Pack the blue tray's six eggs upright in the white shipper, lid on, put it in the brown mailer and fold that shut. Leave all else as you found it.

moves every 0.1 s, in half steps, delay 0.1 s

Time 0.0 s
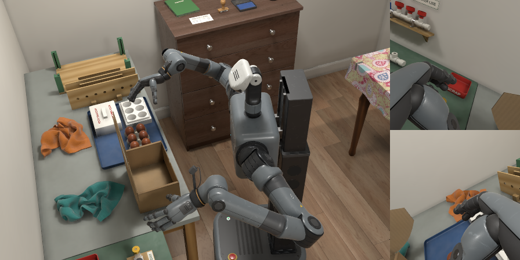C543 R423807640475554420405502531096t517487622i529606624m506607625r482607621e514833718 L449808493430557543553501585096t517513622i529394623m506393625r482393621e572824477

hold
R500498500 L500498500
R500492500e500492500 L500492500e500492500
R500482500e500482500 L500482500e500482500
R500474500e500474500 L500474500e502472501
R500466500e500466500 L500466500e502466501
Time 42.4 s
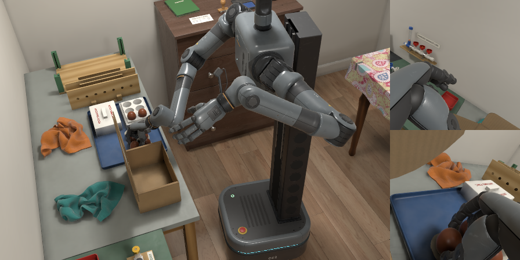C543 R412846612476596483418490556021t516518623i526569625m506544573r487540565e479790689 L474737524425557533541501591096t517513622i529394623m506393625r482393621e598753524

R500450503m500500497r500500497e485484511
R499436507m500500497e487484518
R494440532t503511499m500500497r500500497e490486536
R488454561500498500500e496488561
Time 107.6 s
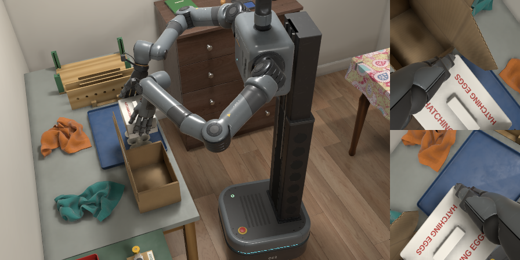C543 R418797621507555417454576546028t558603574i533643596m506653602r478645596e474760729 L421797613454554570508424564028t557397574i533357596m506347602r478355596e500761531

R534496388m500497504e467514428 L524494421
R534496388 L524494421
R534496388r501492509 L523496420r501506506
R533496389m500497504 L521496421
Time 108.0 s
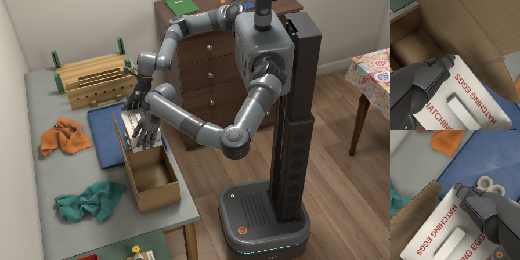C543 R424797601507555417454576546028t558603574i533643596m506653601r478645596e467762714 L427797592454554570508424564028t557397574i533357596m506347601r478355597e515757519

R534496390m500496504r501492508 L523494423r501507506
R534494390r501493507e488504414 L523494423r501507507
R533494395m500497503e493500418 L521494429
R531494404r501492508e498500425 L516494438
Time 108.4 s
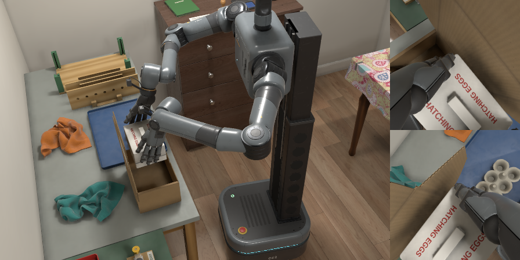C543 R429797580507555417454576546027t558603574i533641598m506652603r478644597e463763696 L432797571454554570508424565028t557397574i533357596m506347601r478356596e531750511

R528496419i499495505m500498502e502502439 L513494453i499508508r501508508
R522496440r501493507 L508494475
R516496459i499496505m500498501 L502496494
R513494475m500498501 Lr501509509
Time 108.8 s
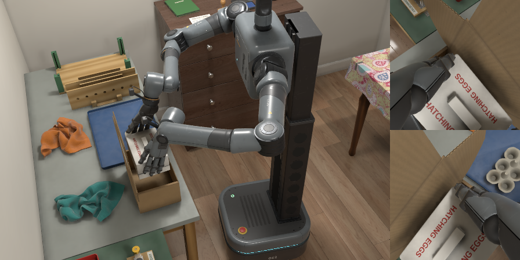C543 R432797568507555417454576547027t558603574i533641598m506652603r478644597e462762683 L436797559454554570509424565028t557397574i533357596m506347601r478356597e541744509

Ri499496504m500498500
Rm500499499 Li499508508
Ri499496504m500499499 L496494517i499508508
Rm500498500 Li499508509
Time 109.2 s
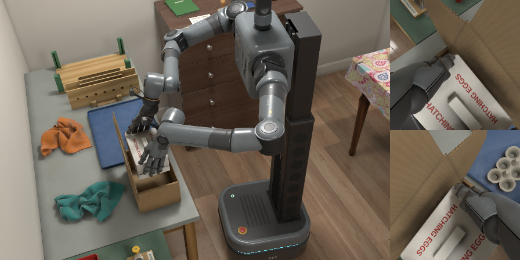C543 R432797567507555417454576546028t558603574i533643596m506653600r478645595e462762682 L435797558454554570509424565028t557397574i533358596m506348602r478356597e542744509

Rm500496502 Lm500505505
R510496485m500497502r501491510 Li499507508
R510504485i499494507m500498502r501490510 L496506517
R510516485r501490511 L496518517i499506507m500504504
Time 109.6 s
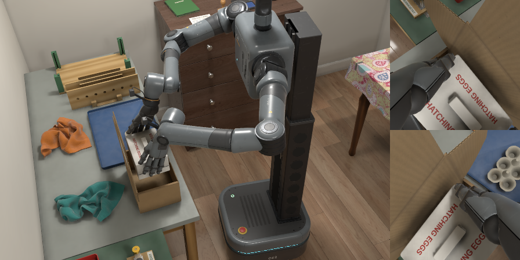C543 R432797567507555417454576546028t558603574i533644595m506653599r478646595e462762682 L435797558454554570509424565027t557397574i533358597m506348602r478357597e542744509

R509534486i499493508m500498503r501489511 L496536517509504502500
R507552485m500498504 L496552517
R508564484r501489511e514532499 L496564517
R510568485490500499500r501489511e514532499 L496570517507504504500i499507507r501507508
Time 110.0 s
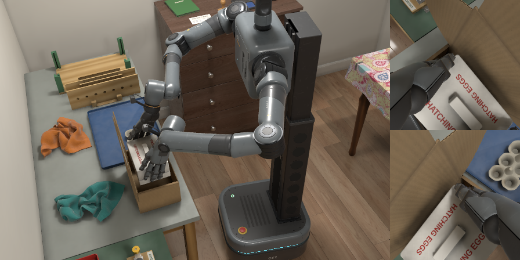C543 R432807567507555417454576546028t558603574i533644596m506653600r478645596e464766682 L435807558454554571509424564027t557397574i533358597m506348602r478357598e541747509

R510572485m500496505r501489512e517534496 L495574519i499506506
R510572485m500497504e523544491 L495574519m500503503r501506507
R510566485r501488512e530554489 L495566519i499506505
R510556485m500497504r501490510e527546489 L496556520r501506506
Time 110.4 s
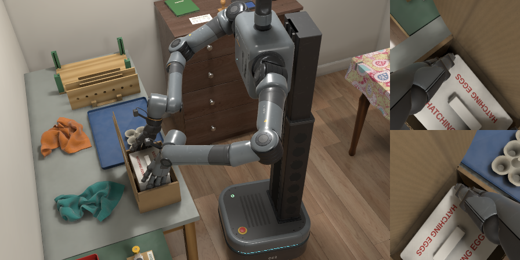C543 R432823567506554416454576546028t558603574i533643597m506652601r478645597e467772682 L435823558455554571510424564028t557397574i533357596m506347601r478356597e540755510

R510542485i499494506 L497544519i499507506r501506506
R510528485m500498503r501490510 L496532520i499508507m500504505
R510520485r501489510 L496524520i499506507r501507507
R510516485m500499502 L496518517i499505506
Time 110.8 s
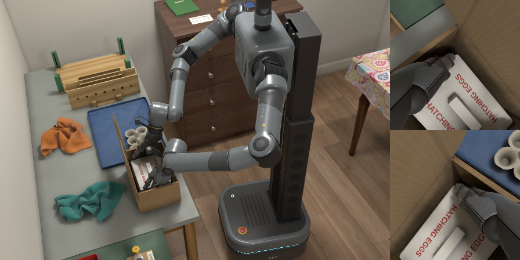C543 R432833567506554416454576546027t558603574i533642597m506652602r478644597e471779680 L435833558455554571510424564028t557397574i533357595m506347601r478355597e539761512

R507512488498500499500 L497514513500502500500r501507508
R504508493507504501500i499495505m500498502 L496508507493498496500i499508508
R500508497512508505500m500500499r501490509 L496508502488494495500
R495508503513508506500i500498502r501493507 L495508496485494496500r501506506
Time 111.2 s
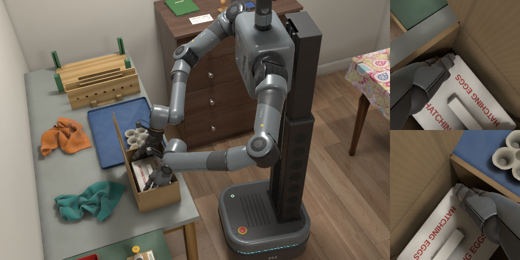C543 R432836567503560420454572552025t558603574i533639600m506651604r479640601e472779678 L435836558455559567507428569025t557397574i533360599m506350605r478359601e537762512

R496504505509506502500i500499501m500502497r501496504 L498504496490494497500i500503503m500498498r500502502
Ri500504496 Li500500501m500497496
R499498504500502500500i501505495m500503497r500501500 Li500497498m500498498r500498498
Rr500501499 Li501495495m500498497r500496495
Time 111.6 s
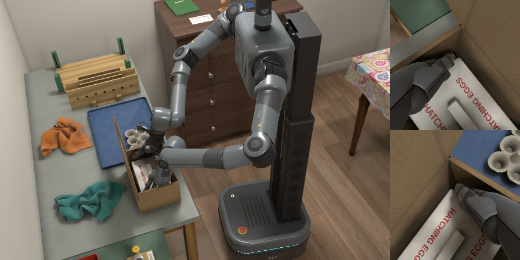C543 R431837568499564423454568557025t558603574i533639600m506650604r479637604e472778675 L434837557454564562503432573024t557397574i533363602m506350605r479361604e535762513

Rm500504496r500502498 Li501495495m500496496r499495494
Ri500501499r500504495 Lm500497496
Rm500503496r499506494 Lm500496495
Rm500500499 Lm500498497r500499499
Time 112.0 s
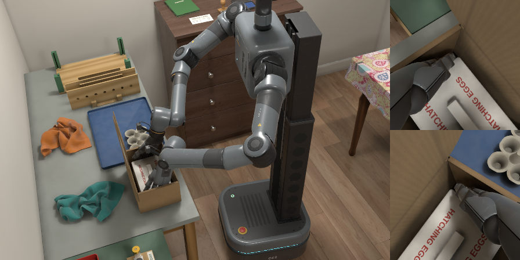C543 R431837568499564423454568557028t558603574i533643597m506653602r479640601e472779675 L434837557454564562503432573028t558397574i533357597m506348603r478357598e535762513

R499500502m500500499r500503497 Li500500499m500497496
R499500502502500501500m500503496 Lm500497496
Rm500504495
Rm500504494 Le507516504
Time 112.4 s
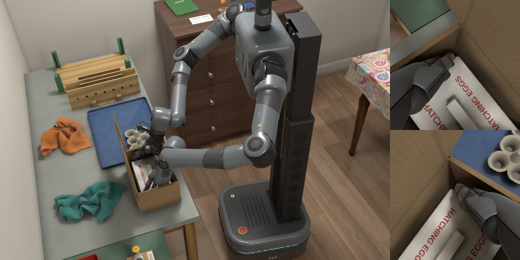C543 R431837567499564423454568557027t558603574i533643596m506652603r478644597e472779675 L434837557454564562504432573028t558397574i533357596m506348602r478356597e535762513

Rm500504495 Le516534508
Li500500501e518542513
Rm500503497 L501498496497500500500m500497496e520544514
Rm500503497 Le519546518
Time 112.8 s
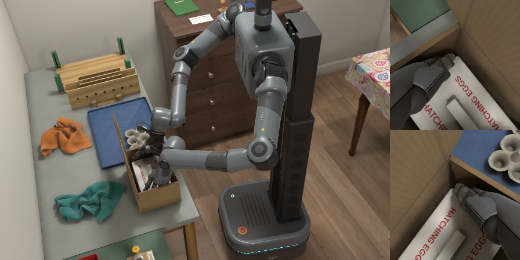C543 R431837567499564423454568557028t558603574i533643596m506653601r478644597e472779675 L434837557454563562504431573028t558397574i533357596m506347602r478356597e537769515

Le519546521
R499496504m500503496 L501496496i500500499
R500492500m500501498 L500492500e503510505
R500480500m500500499 L500478500i500500499
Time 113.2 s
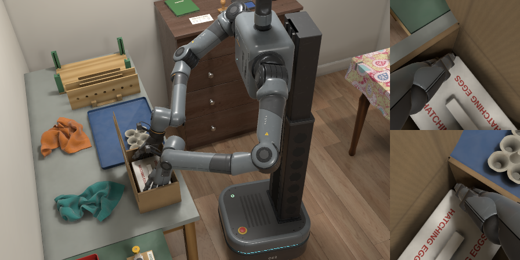C543 R431836568499564423454568557028t558603574i533643596m506653602r478644597e472779675 L434837557454564562504432573028t558397574i533357597m506346600r478356597e541777518

R500464500m500499500 L502466501
R500444500m500501499e482476506 L503446500m500499499
R501424498m500500499e478468508 L501426498
R503414500m500500499e482468506 L500416500
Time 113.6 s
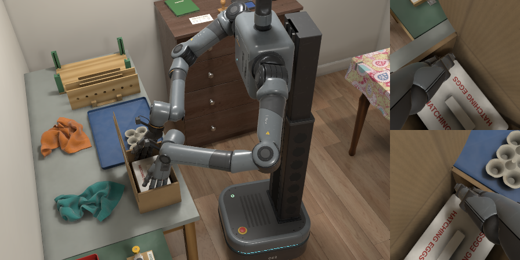C543 R431827568499564423454568558027t558603574i533643597m506651605r478644597e470776676 L434827557454564561504432573029t558397574i533357596m506346600r478356597e541775517

R502410501m500502497e483468502 L500412500m500499500
R501414498503494505500m500503497e483466502 L507416488500502503500
R504424498507488511500m500503497e484466500 L516422472501506508500m500501502
R504444498509484518500e487468500 L531442448502510520500m500502502
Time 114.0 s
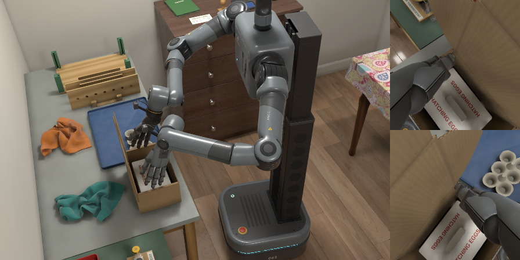C543 R431808568499565424451565557028t558603574i533643597m506653602r478644597e466768676 L435809555453563562505432573029t558397574i533357596m506345599r478356597e541768514

R507466498512478523500 L544460425504514529500m500501501e610464487
R510476498515476526500 L550470412504516532500m500501501e617480501
R507478498512476526500 L549472410504516532500e609504516
R506478499512476526500 L544472409503516534500e595534530
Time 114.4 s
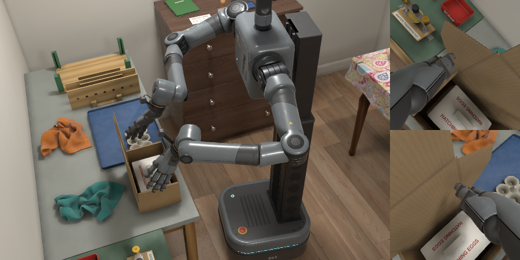C543 R433800567499572431431549553028t558603574i533643597m506653601r478644597e463762676 L445799539448551568527434570028t558397574i533357596m506347601r478356597e562760511

R506480499514476524500 L539476410503514534500
R504480501514478524500 L517482420504514532500
R506478499512478526500 L490490437504514529500
R504478498512476526500 L471498460504510524500
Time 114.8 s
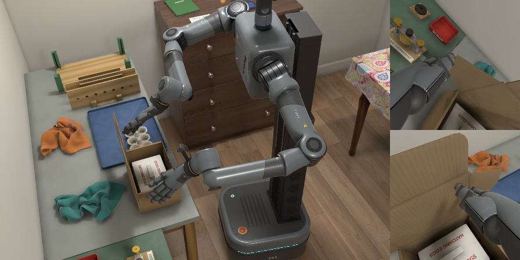C543 R434796568496578438415529543028t558603574i533643597m506653601r478644597e461757677 L451793521446537575551443564028t558397574i533357596m506347602r478356597e577769518

R506480499514476524500 L465502479502506517500
R507480501514476524500 L477500494501502508500
R508478499514476527500
R510478501514476527500e493466505 L502500501
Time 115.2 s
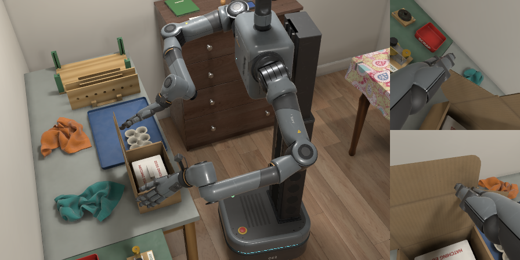C543 R435791568491583445404507527028t558603574i533643597m506653601r478644597e460752678 L445793517446530578559447561028t558397574i533357596m506347602r478356597e571778520

R508476499514476524500e494466508 L503500500500500500500
R506478499514478524500
R507480498514478524500
R507480501514476524500
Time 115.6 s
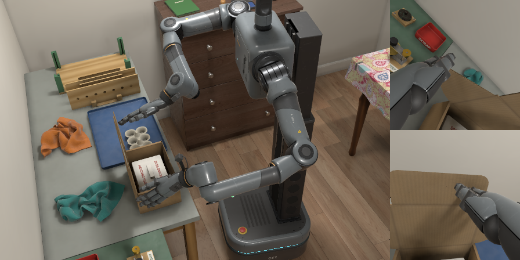C543 R436787568483586452401486509028t558603574i533643597m506653601r478644597e459746679 L445793517446530578559447561028t558397574i533357596m506347602r478356597e571778520

R507480501512476526500
R508478499512476526500
R508478499514476524500e496466507
R501482498514478524500
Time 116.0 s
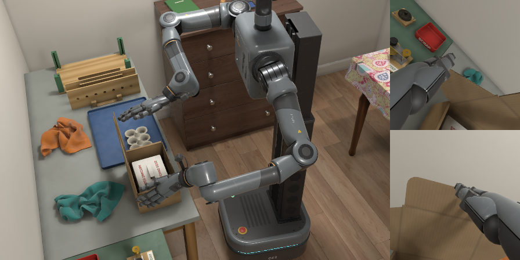C543 R438782568474586456406467489028t558603574i533643597m506653601r478644597e458740681 L445793517446530578559447561028t558397574i533357596m506347602r478356597e571778520

R495484496514478524500
R476486491512476526500
R458492485512476526500 L500500500
R441496480514478524500e501486496
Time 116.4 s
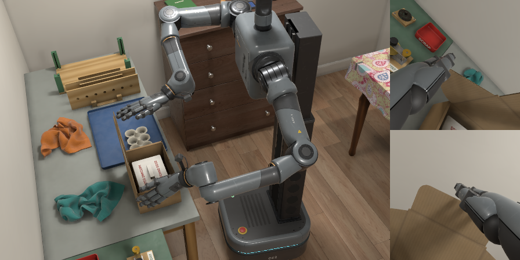C543 R434779566465585460419451468028t558603574i533643597m506653601r478644597e458735682 L445793517446530578559447561028t558397574i533357596m506347602r478356597e571778520

R433500478512480523500e501488493
R443502481509482518500e501496493
R459502487505488512500
R480500493502494507500
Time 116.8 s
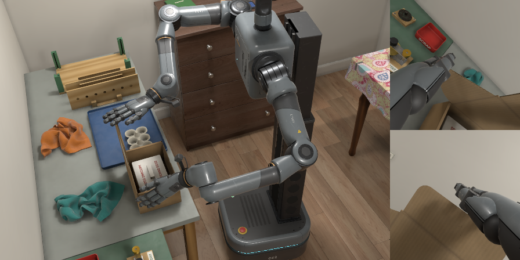C543 R421779562458582461433443453028t558603574i533643597m506653601r478644597e458732681 L445793517446530578559447561028t558397574i533357596m506347602r478356597e571777520

hold
R500498500
hold
hold
R504506501
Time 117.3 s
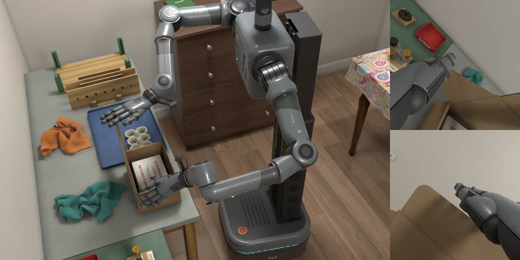C543 R419779561457581461435442451028t558603574i533643597m506653601r478644597e458733681 L445793517446530578559447561028t558397574i533357596m506347602r478356597e571778520

R509514502
R513520503
R515524504
R513522503
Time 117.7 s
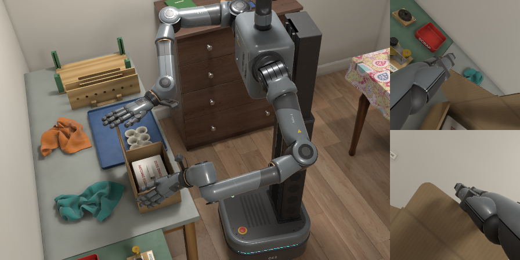C543 R421781562457581461435442452028t558603574i533643597m506653601r478644597e458735681 L445793517446530578559447561028t558397574i533357596m506347602r478356597e571778520

R513520503
R517514504e497504500
R523510506499502504500e498504499
R522512508495502512500e500514500
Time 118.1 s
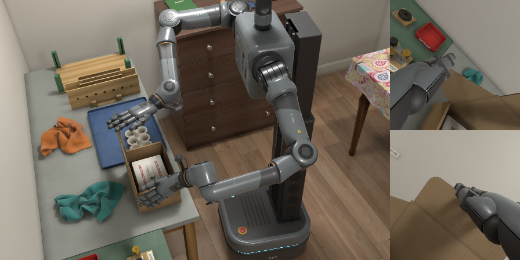C543 R424786562457581461435442452028t558603574i533643597m506653601r478644597e458737681 L445793517446530578559447561028t558397574i533357596m506347602r478356597e571778520

R518518507493500520500e502526501
R516524506492500525500e503532497
R515530504491500526500e504536493
R512534505493500528500e506542487
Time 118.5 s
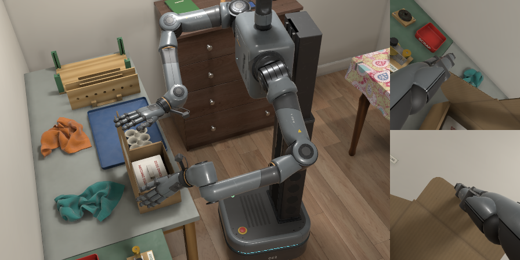C543 R428789564446572458443431455029t558603574i533644596m506653601r478645596e458742680 L445793517446530578559447561028t558397574i533357596m506347602r478356597e571777520

R510540503493500528500i500499501r500498502e507538485
R507546504491500529500r500497503e510542482
R504550501491500529500e513546475
R498556499491500529500i499496505r500497504e517548470
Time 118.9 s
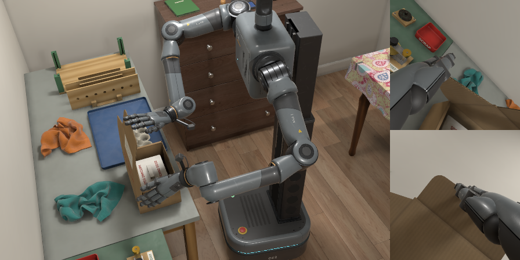C543 R431794565430554453462416461031t558603574i534646592m506656598r478648592e460750677 L446793517446530578559448561028t558397574i533357596m506347602r478356597e571778520

R491564498493500528500m500496505e521552465
R493564496496500517500r501494508
R498562499r501492511
R500556500i500500499m500493508r501493509
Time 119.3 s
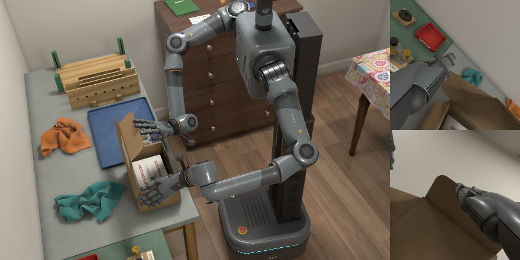C543 R431803565421533449482407468030t558603574i533642597m506657596r478649590e464760671 L445793517446530578559448561028t558397574i533357596m506347602r478356597e571778520

R497552500m500493507r501493509
R491548498i500501499m500494506r501492509
R488546495r501493508
R485540496
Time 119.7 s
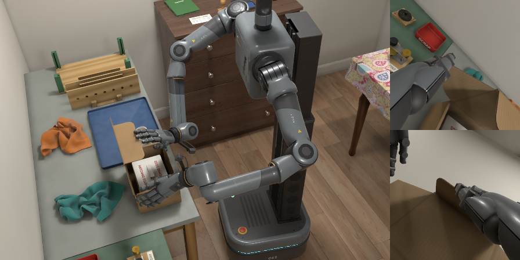C543 R431814565421534449481407468026t558603574i533642596m506650604r478643598e468768668 L445793517446530578559447561028t558397574i533357596m506347602r478356597e570778520

R485532496m500500501
R490522497m500503497r500497502
R493516496m500504496r500498501e510516498
R494512498e507514501
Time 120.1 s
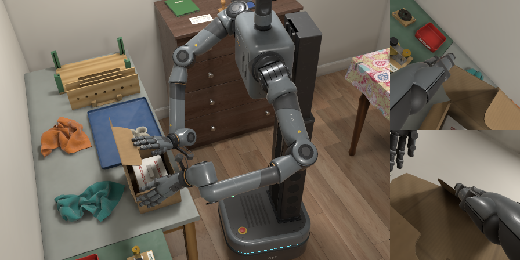C543 R428821564421534450481407467026t558603574i533643596m506649605r478641601e471772666 L445793517446530578559447561028t558397574i533357596m506347602r478356597e571778520

R496508499
hold
hold
Rr500498503
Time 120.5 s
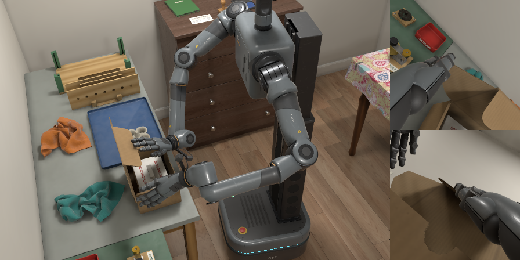C543 R428822564421534450481407467028t558603574i533643596m506652602r478642599e472774666 L445793517446530578559447561028t558397574i533357596m506347602r478356597e571778520

hold
Rr500499502
Rr500499501
hold
